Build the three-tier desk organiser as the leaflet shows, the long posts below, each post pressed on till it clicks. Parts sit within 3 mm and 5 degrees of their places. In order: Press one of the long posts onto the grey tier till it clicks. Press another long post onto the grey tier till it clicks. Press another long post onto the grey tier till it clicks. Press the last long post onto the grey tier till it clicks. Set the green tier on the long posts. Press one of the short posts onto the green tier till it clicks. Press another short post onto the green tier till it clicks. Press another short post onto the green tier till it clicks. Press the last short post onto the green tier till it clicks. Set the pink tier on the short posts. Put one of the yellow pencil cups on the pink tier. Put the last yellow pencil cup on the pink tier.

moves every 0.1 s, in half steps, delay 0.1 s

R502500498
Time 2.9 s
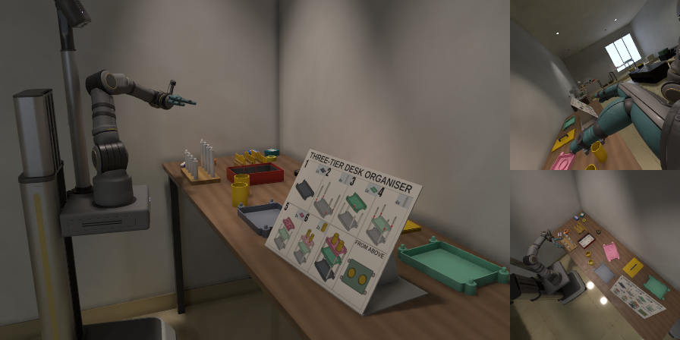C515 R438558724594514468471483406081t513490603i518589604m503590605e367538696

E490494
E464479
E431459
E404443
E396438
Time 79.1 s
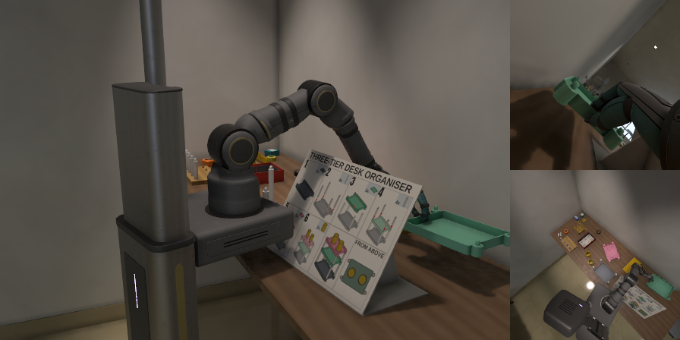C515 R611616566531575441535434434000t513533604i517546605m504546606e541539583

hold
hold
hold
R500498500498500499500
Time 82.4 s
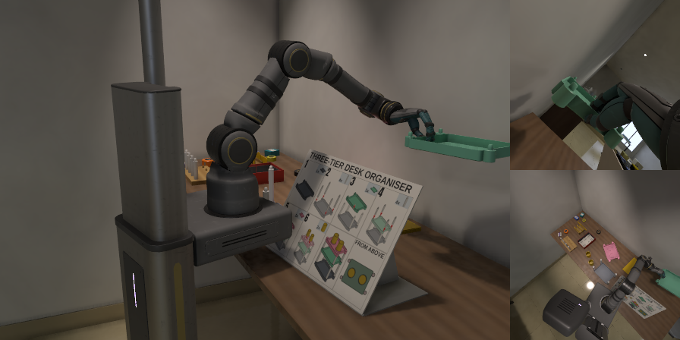C515 R609563567531574440534432435001t513532604i518546605m504546606e521512577

B494536494
B493543494
Rm500494496 B492550493
B491555491
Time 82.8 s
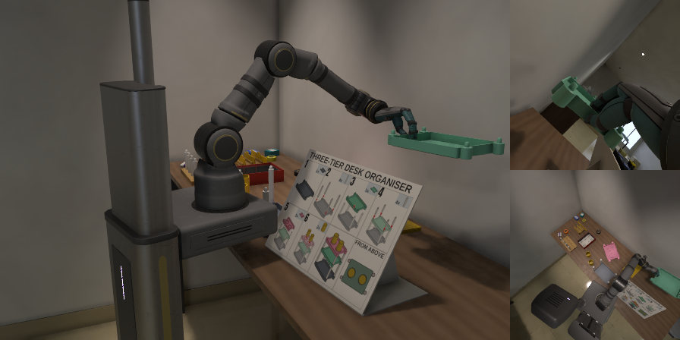C515 R598563576530574439533432434001t513532604i518546605m504546606e509512588

B490560490
B489564490
B489568490
B489572489
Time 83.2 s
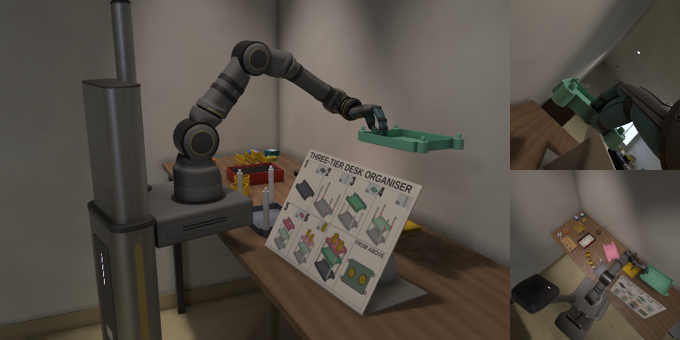C515 R581563590529573439531432433001t513532604i518546605m503546605e492512605

B488574488
B488576488
B488576488
R500500500 B488577488
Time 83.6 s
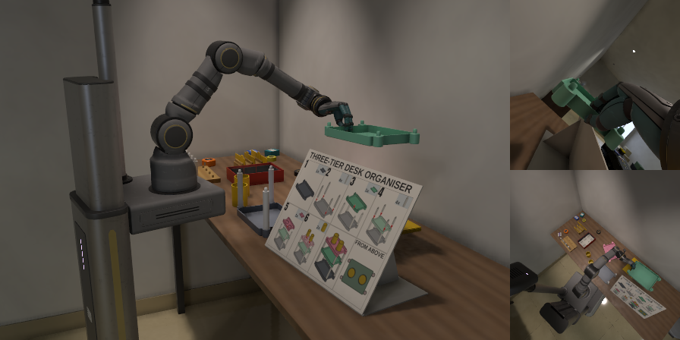C515 R561563609527573438529432432001t513532604i518546605m503546605e472512627

B488576488
B488574488
B488571488
B489569489
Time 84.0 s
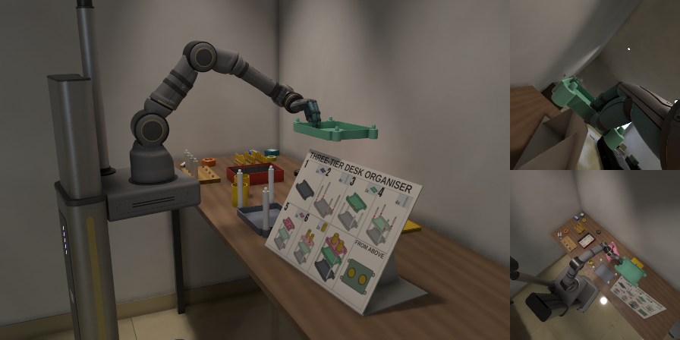C515 R541563628525573437526432432001t513532604i518546605m503546605e453512648

B490565490
B490561491
B491555491
B492550492
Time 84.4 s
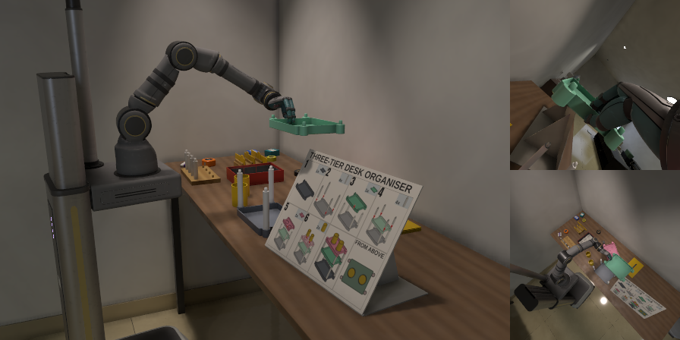C515 R525563645523573436525432431001t513532604i518546605m503546605e438512667

B493543493
B493537494
B495529495
B496522497
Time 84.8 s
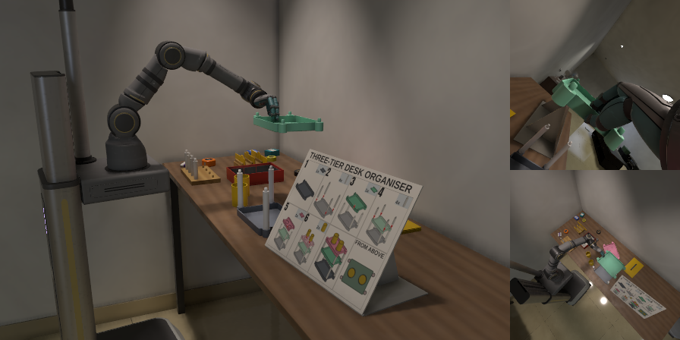C515 R514563656522573436523432430001t513532604i518546605m503546605e429512679

B498514498
B499507499
hold
hold
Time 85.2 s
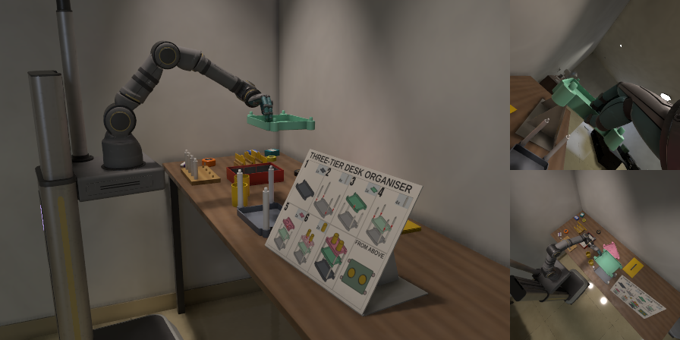C515 R511563659521573435523432430001t513532604i518546605m503545605e427512682

hold
Rt503509498
hold
hold
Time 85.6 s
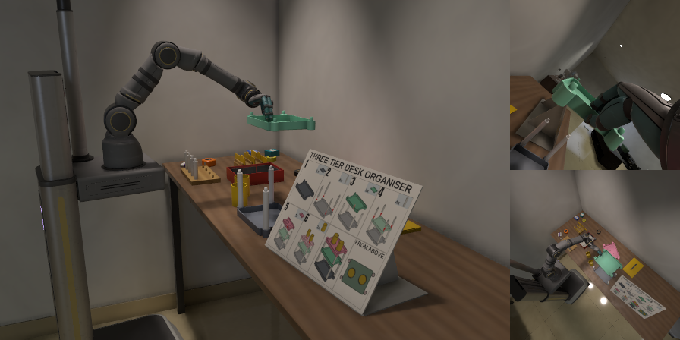C515 R512563659521573436523432430001t513532604i518546605m503545605e427512681

E495500
E475500
E447500
E425500
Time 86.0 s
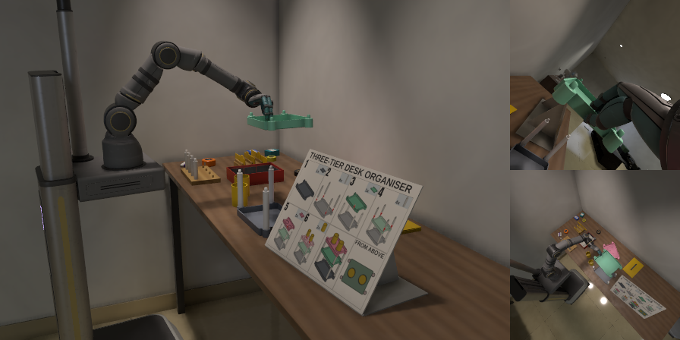C515 R512563659521573436523432430001t514532605i518546605m503545605e427512681

E424500
E446500
hold
hold
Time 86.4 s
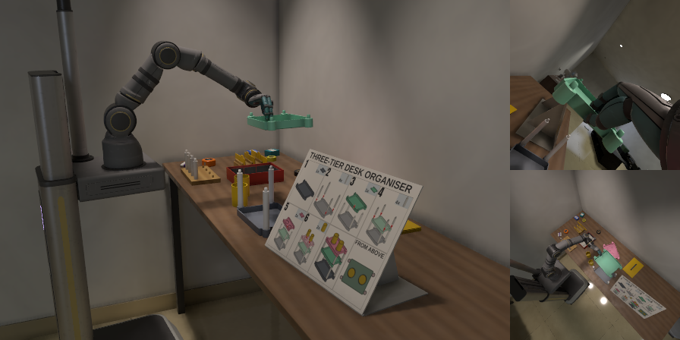C515 R512563659521573436523432430001t514532605i518546605m503545605e427512681

hold
hold
hold
Rt501509497
R498504498
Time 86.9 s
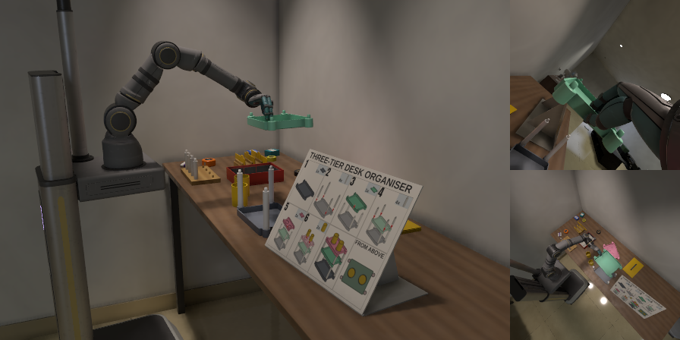C515 R512563659521573436523432430001t514532605i518546605m503545605e427512681

R487528493500500500500
R473558484502498500500
R460594478504496503500
R454618474507496504500
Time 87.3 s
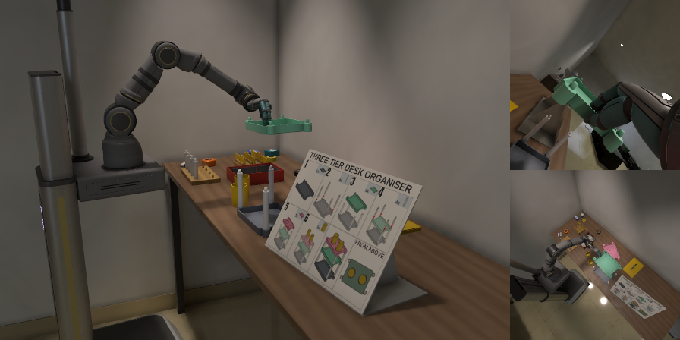C515 R509570658522574436524433430001t514532605i518546605m503545605e427512681

R456630477507496504500
R463630482507496504500
R476610489
R487582493
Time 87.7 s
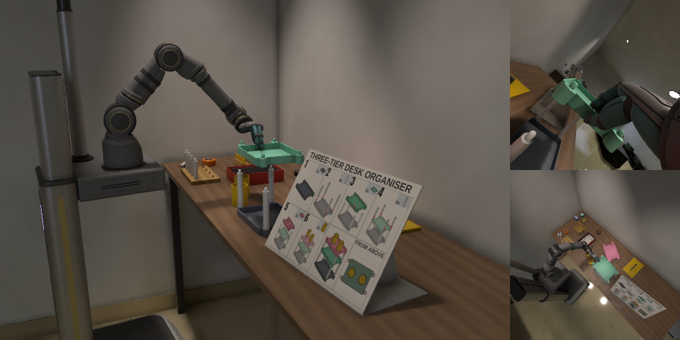C515 R502590655522577440527436428001t514532605i518546605m503545605e431516682

R495548497
hold
hold
hold
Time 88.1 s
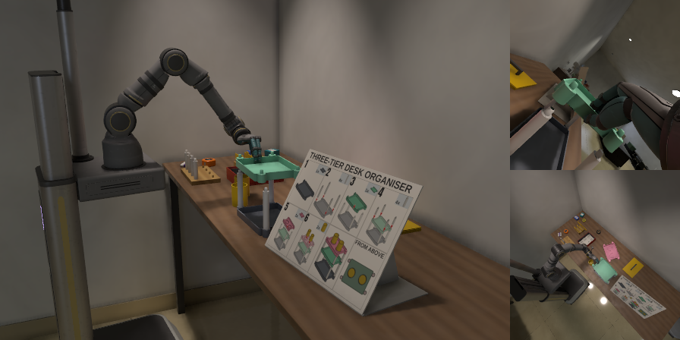C515 R502596654522577440527437428001t514532605i518546605m503545605e433518682

hold
hold
R500500500500500500500t500509497m500495498
hold
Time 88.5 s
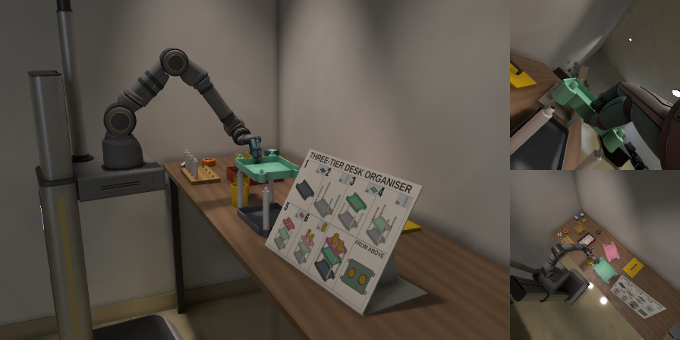C515 R502597654522577440527437427001t513532605i518546605m503545605e433518682

hold
hold
R498502498500498500500
R496506497500494500500
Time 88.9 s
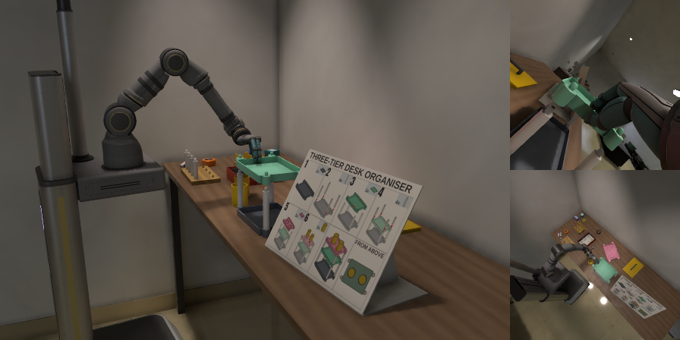C515 R502597654522578441527437427001t513532605i518546605m503546605e433518682

R496508497500492500500
R496508497
hold
hold
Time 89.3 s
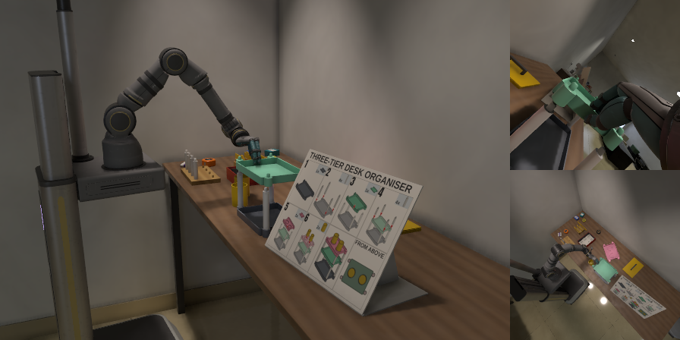C515 R501598654523578442530437428001t513532605i518546605m503546605e433518682

hold
hold
hold
hold
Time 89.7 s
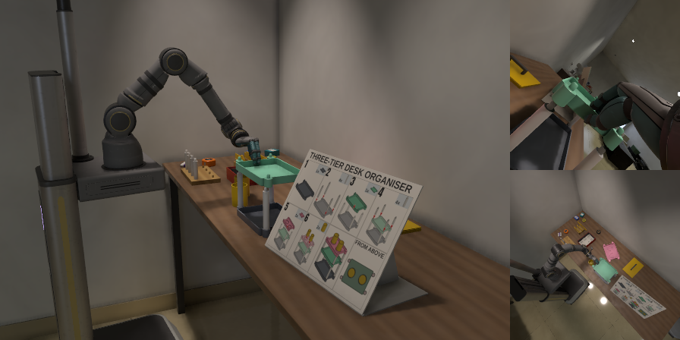C515 R501598654524578442530437428001t513532605i518546605m503546605e433518682

hold
R500500500499502496500
hold
R502500500497504493500
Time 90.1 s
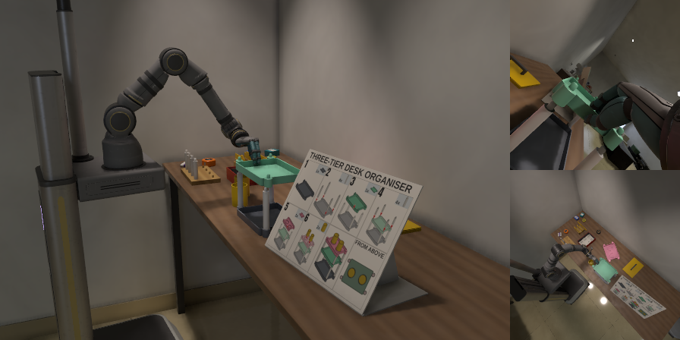C515 R501598654524578442529437428001t513532605i518546605m503546605e433518682

hold
R502500500498504498500
hold
hold
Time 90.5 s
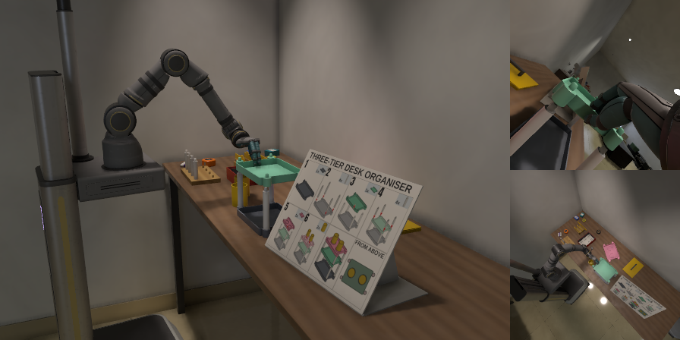C515 R501599654524577441526436428001t513532605i518546605m503546605e434519683

hold
hold
hold
hold
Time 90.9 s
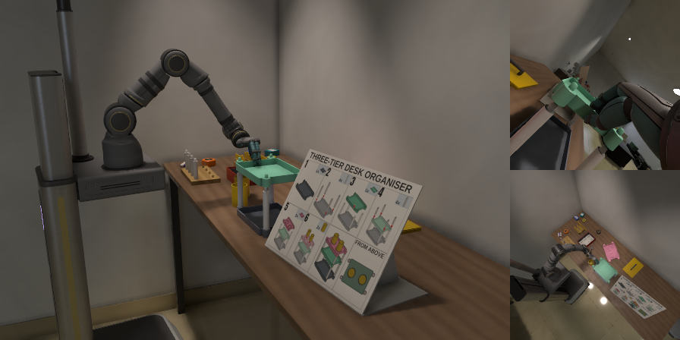C515 R501599654524577441526436428001t513532605i518546605m503546605e434519683

R500506498
R498512500
R498520500
R500522500
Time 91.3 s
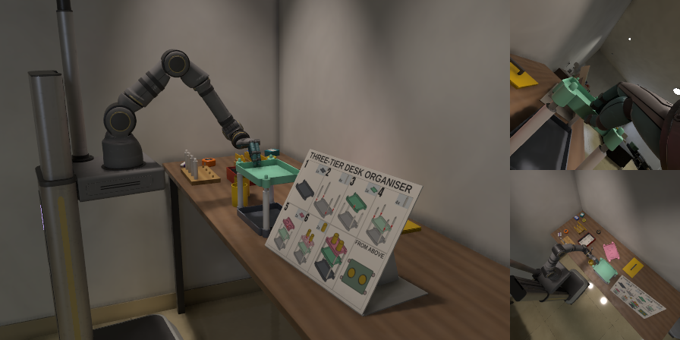C515 R501600654524577441526436428001t513532605i518546605m503546605e435520683

R500516500
Rm501494496
R500502500
hold
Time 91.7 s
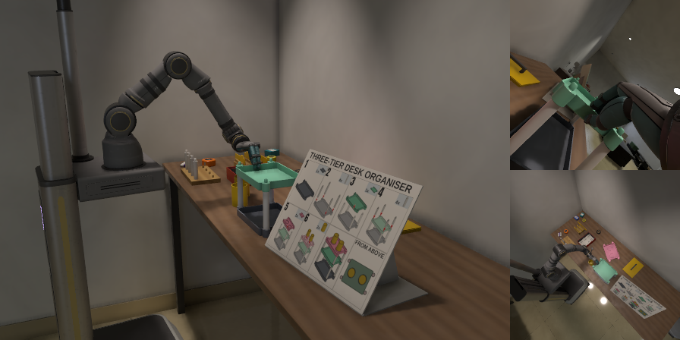C515 R501602654524577441526436428001t513532605i518546605m504546605e436521683

hold
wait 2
R500500498t501505499i499496499m500497499
Rt500499500i500499500m500499500
Ri500501500m500501500
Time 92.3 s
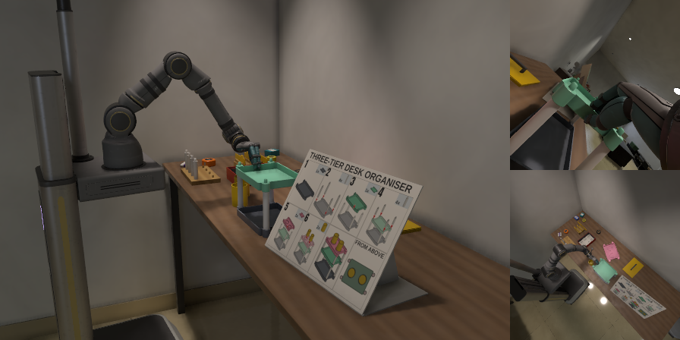C515 R501602654524577441526436428004t513531605i518547606m504546606e436521683

Rt500498500i500501500m500502500
Rt500498499i500502499m500502499
Rt500497500i500503500m500503500
Rt500493500i500507500m500507500
Rt500493500i500506500m500506500
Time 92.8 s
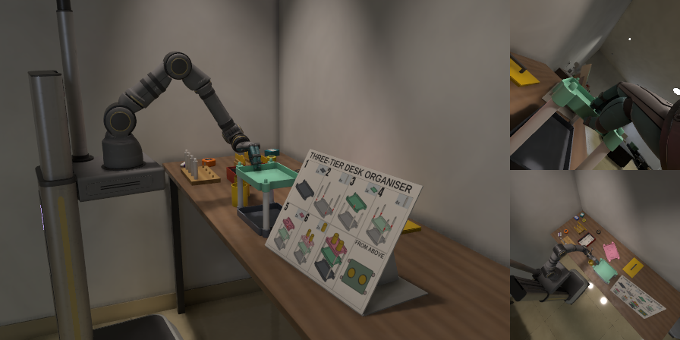C515 R501603654524577441526436428011t513527604i518551606m504550605e436521683

Rt500496500
Rt500499500
R500484500
R500458500t500501500
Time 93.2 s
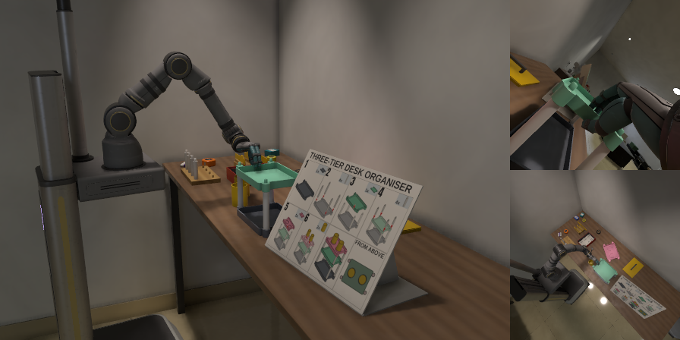C515 R501602654524577441526436428019t513523604i518555605m504554605e436521683

R496436507502498498500t500495500i500505500m500506500
R492426521502494498500t500494500i500507500m500507500
R480434549504488499500t500494500
R467450583506480499500
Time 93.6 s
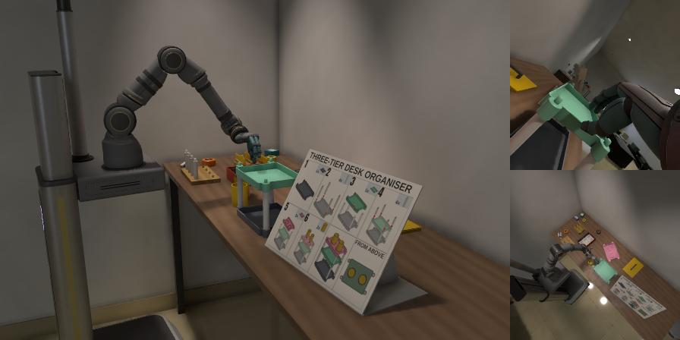C515 R500592657526577442528437428030t512519604i518561605m504560605e429514682

R455466609509470498500
R446480624513462498500
R444490625515456499500
R441498619518454500500
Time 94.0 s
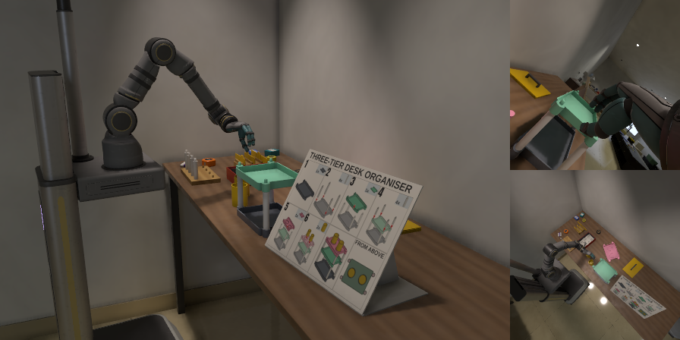C515 R493588675537580453540440430032t512517604i518562605m504561605e420508684

R441506612520454502500
R437514610523454507500
R433522609524458513500
R427528610526462522500
